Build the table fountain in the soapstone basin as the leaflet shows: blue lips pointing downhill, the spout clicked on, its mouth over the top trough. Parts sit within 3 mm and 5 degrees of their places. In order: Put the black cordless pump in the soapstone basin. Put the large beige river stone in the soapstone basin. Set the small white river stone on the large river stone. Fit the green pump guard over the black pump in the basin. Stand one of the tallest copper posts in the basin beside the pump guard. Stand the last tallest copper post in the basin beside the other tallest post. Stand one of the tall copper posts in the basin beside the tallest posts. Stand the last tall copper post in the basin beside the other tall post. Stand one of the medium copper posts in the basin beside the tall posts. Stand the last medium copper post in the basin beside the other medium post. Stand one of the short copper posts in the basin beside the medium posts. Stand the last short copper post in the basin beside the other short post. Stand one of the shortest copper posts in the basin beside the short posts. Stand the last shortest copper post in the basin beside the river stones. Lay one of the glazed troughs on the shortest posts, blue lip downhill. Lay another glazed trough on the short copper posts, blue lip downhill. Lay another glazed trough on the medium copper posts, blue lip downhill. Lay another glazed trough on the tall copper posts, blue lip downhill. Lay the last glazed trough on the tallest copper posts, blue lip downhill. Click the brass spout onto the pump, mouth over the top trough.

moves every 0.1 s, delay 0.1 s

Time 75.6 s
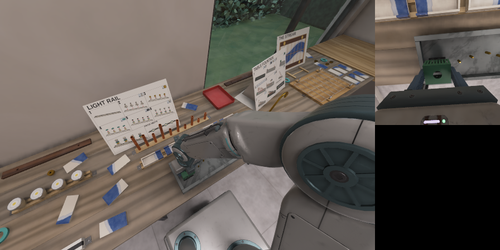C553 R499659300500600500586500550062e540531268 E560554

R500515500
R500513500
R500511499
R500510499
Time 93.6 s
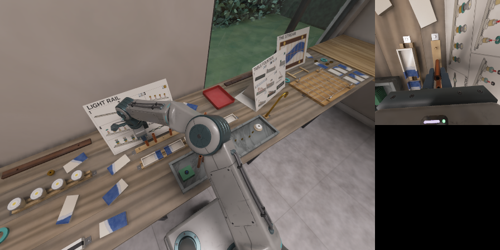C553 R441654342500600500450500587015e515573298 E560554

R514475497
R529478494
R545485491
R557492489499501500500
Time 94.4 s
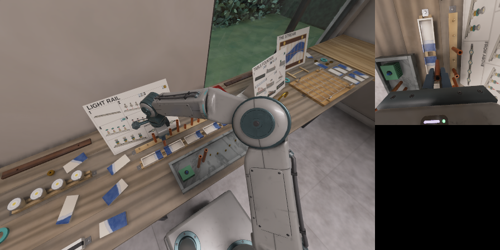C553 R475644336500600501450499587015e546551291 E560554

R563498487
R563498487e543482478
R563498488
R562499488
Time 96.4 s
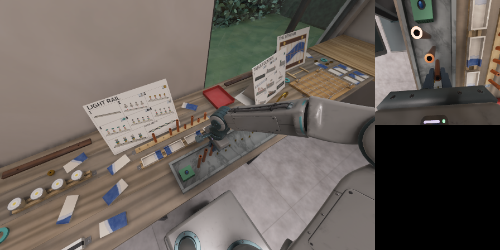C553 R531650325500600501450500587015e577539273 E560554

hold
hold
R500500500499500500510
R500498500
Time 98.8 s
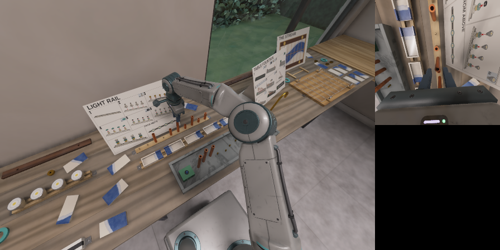C553 R485644367500600500450500587028e542568303 E560554

hold
R500512500
R500523501
R500528501500500499500e501515507
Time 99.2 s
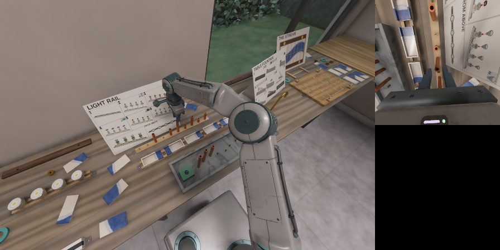C553 R485645367499600500450500587028e542569303 E560554

R501523501e501513506
R501513500
R500504500500500500480
hold
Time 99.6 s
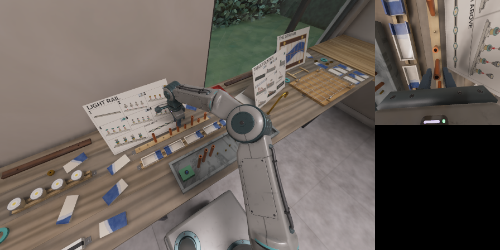C553 R485654367500600500450500587028e542573305 E560554

hold
hold
R500498500
R500490500
R502480499
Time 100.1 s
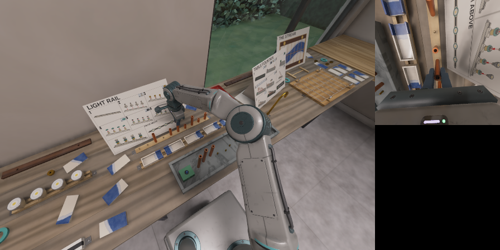C553 R485654367500600500450500587015e542574305 E560554

R509474493
R519475486
R532482477
R542489470
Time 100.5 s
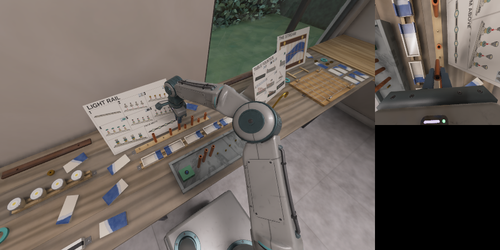C553 R490644363500600500450500587015e550563300 E560554

R548493466500500501500
R549493465
R549494465
R548494465499500500500e535475468
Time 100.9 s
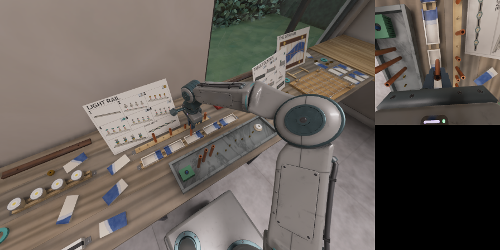C553 R507642351500600501450499587015e563552291 E560554

R549495465
R549495465
R545496467
R540498471
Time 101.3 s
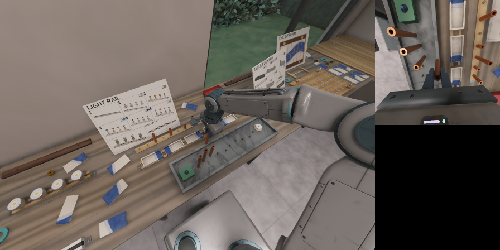C553 R528641337500600501450499587015e576541276 E560554

R528504480
R516509488
R506508495
hold
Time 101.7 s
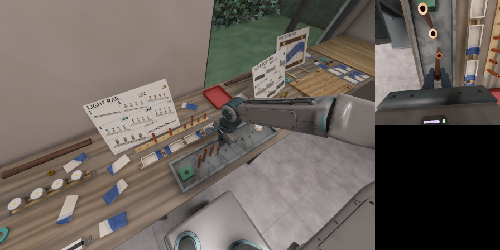C553 R540642328500600500450500587015e582537267 E560554

hold
hold
R500504500
R500509499
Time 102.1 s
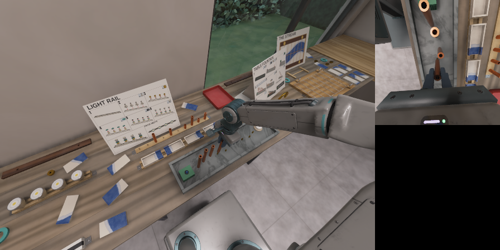C553 R541643328501600500450500587015e582537267 E560554

R500511499
R500510500
R500509500
R500509500
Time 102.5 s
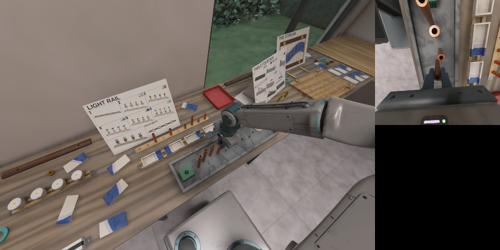C553 R541648327500600500450500587015e582538269 E560554

R500509500
R500508500
hold
R500501499
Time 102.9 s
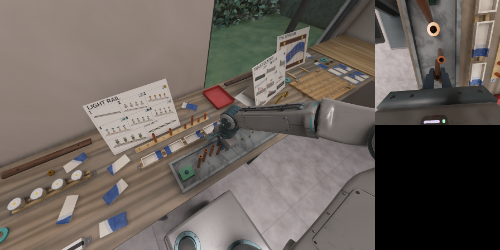C553 R541651328500600500450500587015e583540271 E560554

hold
hold
R501501500499500501510
R501499500
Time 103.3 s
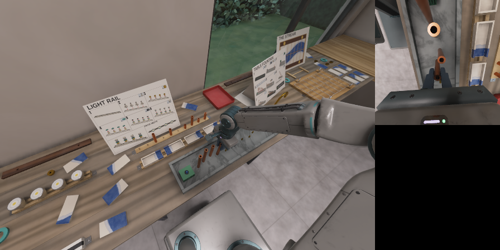C553 R541651328500600500450500587015e582540271 E560554

R500490500
R499479500
R497473500
R492474502
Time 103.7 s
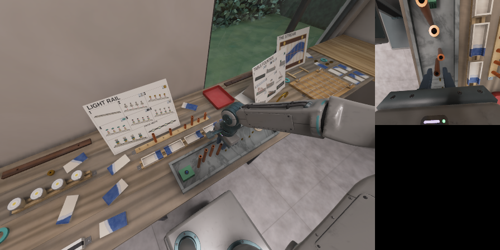C553 R541646328500600500450500587025e583539269 E560554

R476483507
R458493510
R447502513
R443507514
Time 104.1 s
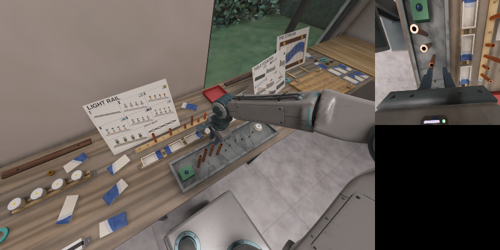C553 R525640331500600500450500587025e575539273 E560554

R442508514
R441508514501500499503
R441508514
R441508514
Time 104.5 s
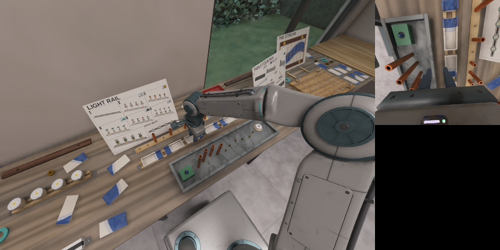C553 R504643336501600500450501587028e564544283 E560554

R442508514
R442509514
R442509514
R443508514
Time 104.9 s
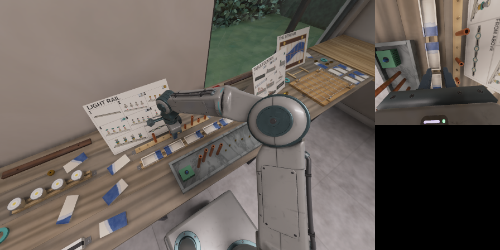C553 R479646342500600500450501587028e547554294 E560554

R446507513
R451507511
R462505509
R475504506
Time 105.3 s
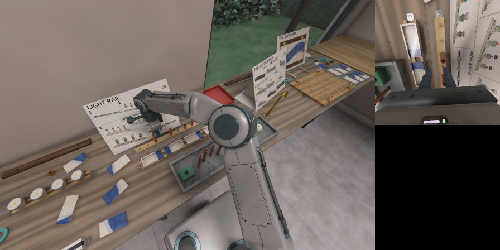C553 R457649347500600499450501587028e529566299 E560554

R488502503
hold
R500499500
hold
hold
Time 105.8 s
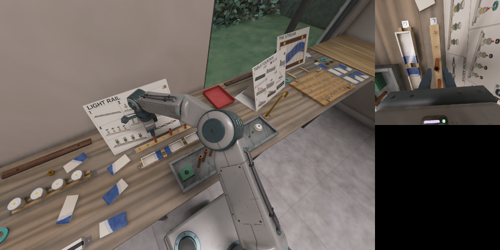C553 R452650348500600500450500587028e522571300 E560554

hold
R500512499e501507504
R500524499e500512506
R500529499e499513506
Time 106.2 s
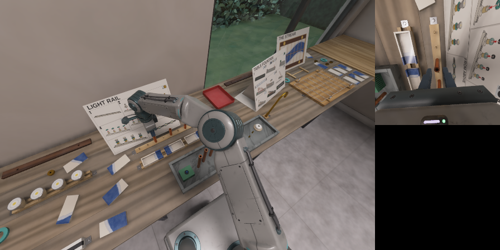C553 R452653348500600500450500587028e522572301 E560554

R500523499e498510504
R500513499e499506502
R500505499500499500480e500502501
hold
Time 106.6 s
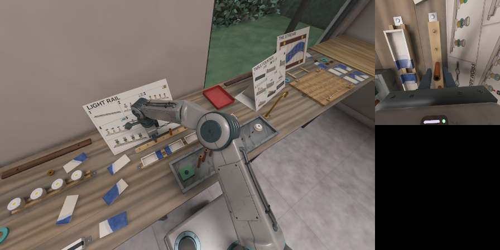C553 R452661348500600500450500587027e522576302 E560554

hold
hold
R500498500
R500489500
R502478500
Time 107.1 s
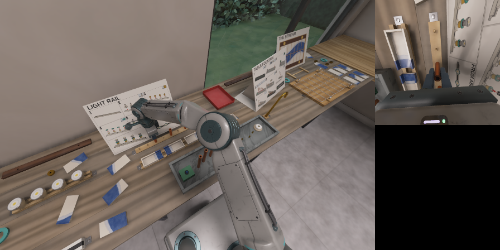C553 R452661348500600500450500586015e522576302 E560554

R511472498
R522471496
R538474495500501500500
R551477492
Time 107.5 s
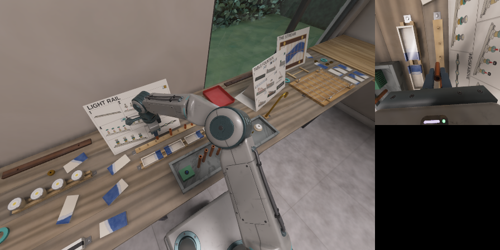C553 R461649347500600500450500586015e531565299 E560554

R558479491
R559480490
R558481490e546474481
R558481490
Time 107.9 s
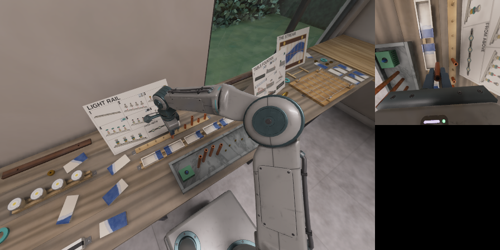C553 R482642343500600501450499587015e545555294 E560554

R559481490499500500500
R559480490
R559480490
R559481491
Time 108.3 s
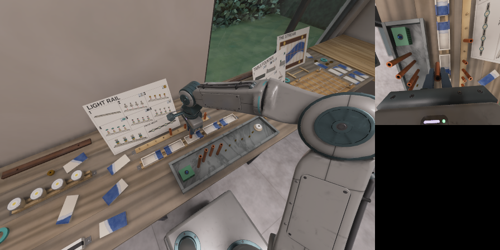C553 R507634339500600500450500587015e563544284 E560554

R559483491
R558486490
R557493490500500500500
R555502490
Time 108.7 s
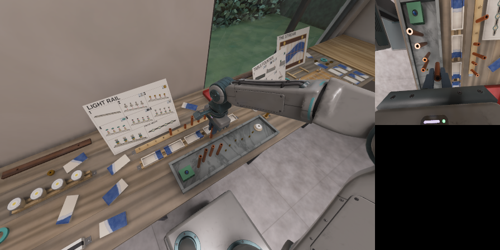C553 R531628335500600500450500587015e576536270 E560554

R549515492
R540528493
R526538495
R514541497e515516514
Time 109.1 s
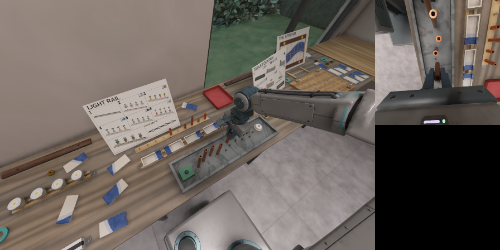C553 R550636332500600500450500587015e585536263 E560554

R506535499500500500500e510515515
R502526500
R500512500
R499504499
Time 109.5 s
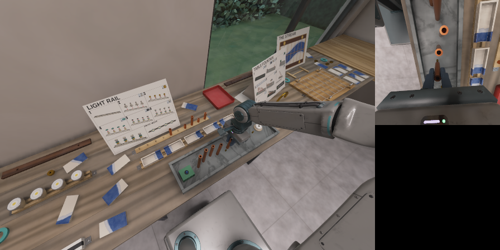C553 R553649332500600500450500587015e589541269 E560554

hold
hold
R500504500
R500508500
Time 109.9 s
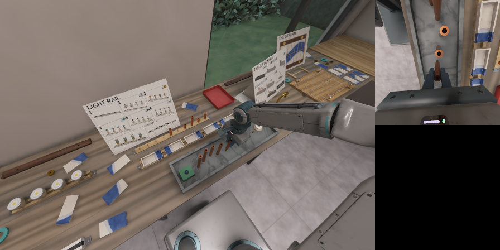C553 R553650332500600500450500587015e589542270 E560554

R500511500
R500510499
R500509499
R500509500
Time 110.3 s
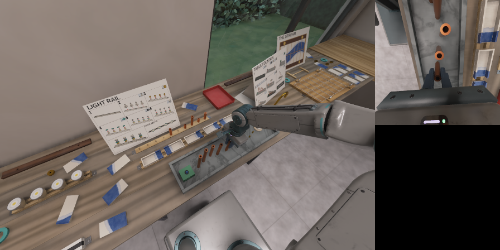C553 R553655332500600500450500587015e589544272 E560554

R500509500
R500508500
R500505500
hold
